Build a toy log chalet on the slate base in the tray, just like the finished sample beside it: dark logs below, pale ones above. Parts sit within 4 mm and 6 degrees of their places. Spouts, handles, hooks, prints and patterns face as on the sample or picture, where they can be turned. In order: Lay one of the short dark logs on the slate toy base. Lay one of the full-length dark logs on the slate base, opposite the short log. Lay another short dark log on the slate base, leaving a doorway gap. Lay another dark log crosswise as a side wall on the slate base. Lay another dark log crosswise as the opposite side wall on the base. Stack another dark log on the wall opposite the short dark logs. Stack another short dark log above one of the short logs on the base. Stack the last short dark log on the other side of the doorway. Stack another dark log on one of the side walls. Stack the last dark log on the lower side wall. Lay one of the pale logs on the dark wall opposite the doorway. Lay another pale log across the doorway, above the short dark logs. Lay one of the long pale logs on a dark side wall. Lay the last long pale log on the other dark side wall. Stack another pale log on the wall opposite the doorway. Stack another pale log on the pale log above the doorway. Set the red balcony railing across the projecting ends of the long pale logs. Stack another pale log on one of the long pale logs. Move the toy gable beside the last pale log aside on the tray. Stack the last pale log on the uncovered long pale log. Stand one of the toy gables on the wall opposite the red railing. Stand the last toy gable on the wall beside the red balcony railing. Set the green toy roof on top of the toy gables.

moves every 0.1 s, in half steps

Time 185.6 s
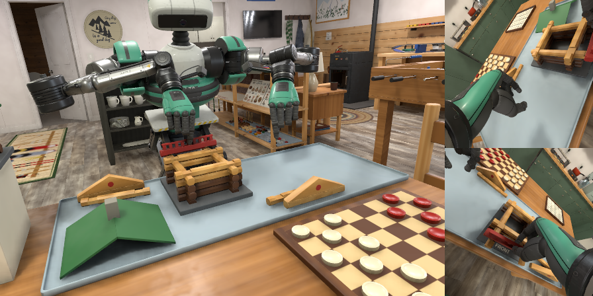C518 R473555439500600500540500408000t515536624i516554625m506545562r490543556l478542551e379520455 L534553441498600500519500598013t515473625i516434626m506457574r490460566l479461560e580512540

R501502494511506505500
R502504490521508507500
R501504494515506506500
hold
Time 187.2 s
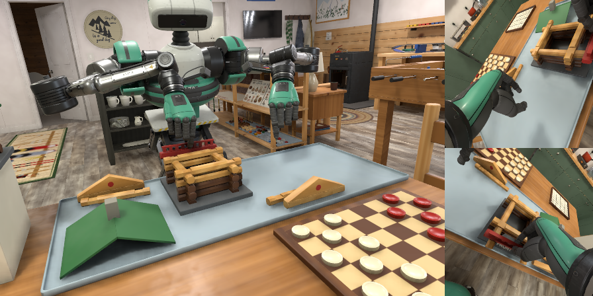C518 R473557438496599510535510407000t515536624i516554625m506545562r490543556l478542551e382521454 L534553441498600500519500598013t515473625i516434626m506457574r490460566l479461560e580512540

R498490500
R500488500
R500490500
hold
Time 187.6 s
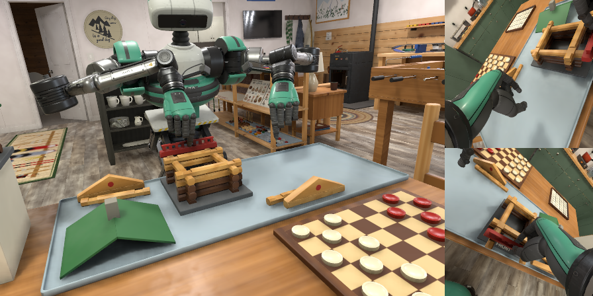C518 R473555438496599510536511407000t515536624i516554626m506545562r490543556l478542551e382521454 L534553441498600500519500598013t515473625i516434626m506457574r490460566l479461560e580512540

hold
hold
hold
R500500502502500500500
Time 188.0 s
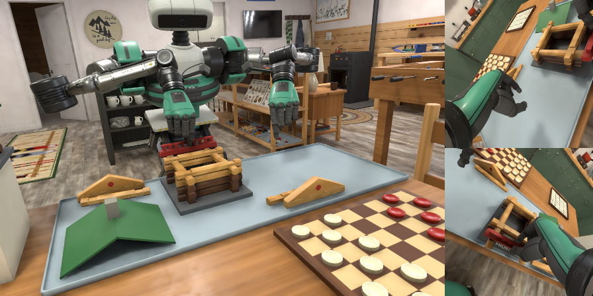C518 R473555438496599510535511407000t515536624i516554626m506545562r490543556l478542551e382521454 L534553441498600500519500598013t515473625i516434626m506457574r490460566l479461560e580512540

R500502502
R500506502502500500500
R500508502
R500506500
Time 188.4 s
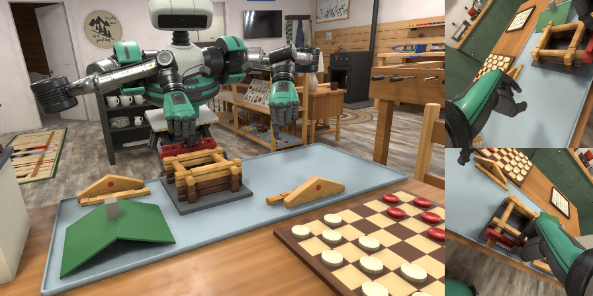C518 R473556438496599511535512407000t515536624i516554626m506545562r490543556l478542551e382521454 L534553441498600500519500598013t515473625i516434626m506457574r490460566l479461560e580512540

R500504500
R500504500
hold
hold
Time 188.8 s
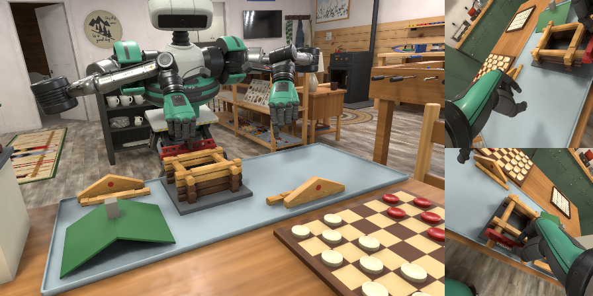C518 R473557438496599511535512407000t515536624i516554626m506545562r490543556l478542551e382521454 L534553441498600500519500598013t515473625i516434626m506457574r490460566l479461560e580512540

hold
Rt501504499i501496499
R500500500t500499500i500499500
Ri500501500
Rt500499500i500502500
Rt500499500i499503500
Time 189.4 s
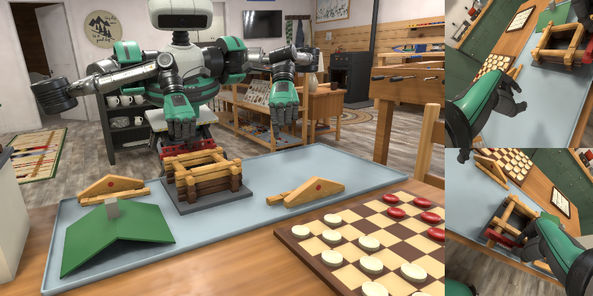C518 R473557438496599511535512407001t515534624i516555626m506545562r490543556l478542551e382521454 L534553441498600500519500598013t515473625i516434626m506457574r490460566l479461560e580512540

R500500502t500498500i499503500
Rt500492500i499510500m500499504r500500503l500499503
Rr500499504
Rt500496500m500499508r500498507l501498506
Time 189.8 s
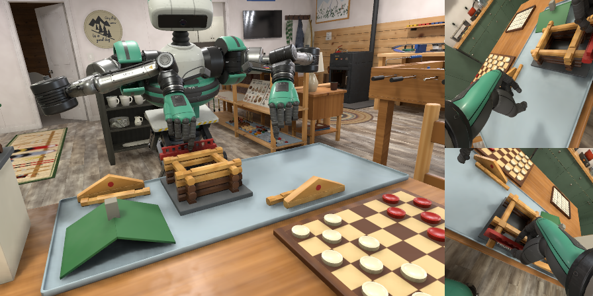C518 R473558438496599511535512407009t515529624i515562626m507544565r490542558l478541552e382522454 L534553441498600500519500598013t515473625i516434626m506457574r490460566l479461560e580512540

Rm500500505l500499503
Rm500501504r500500503l500500503
Rm500500502r500500502l500500502
Rm500500502r500500502
R500498500m500500502
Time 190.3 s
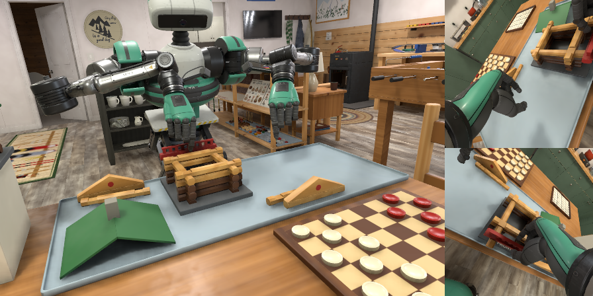C518 R473558438496599511535512407013t515527624i515567626m507544572r490541564l478540558e382521454 L534553441498600500519500598013t515473625i516434626m506457574r490460566l479461560e580512540

R499492498m500500502r500500501l501500501
R495480497
R479470485498502500500
R457464467496504499500l500499501e459476517
